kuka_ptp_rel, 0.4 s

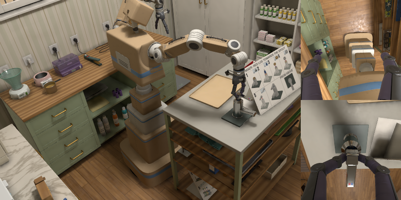R joints -16 127 -40 61 -46 58 73, 207 -747 1018, 2 -1 -100, 100 9 2, 18, tips 0 -15 144, 0 20 146. L joints 145 12 -102 98 -83 51 -97, 321 128 1147, 0 0 -100, 0 -100 0, 126, tips 0 75 146, 0 -74 147. Torso joints 477. Base. Camera -876 -1662 2035, 39 71 -58, 81 -56 -14

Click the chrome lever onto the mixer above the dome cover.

R: PTP_REL {A1 0.17, A2 -0.77, A3 0.33, A4 0.52, A5 0.09, A6 -1.21, A7 0.21}
R: GRIP(3.6)
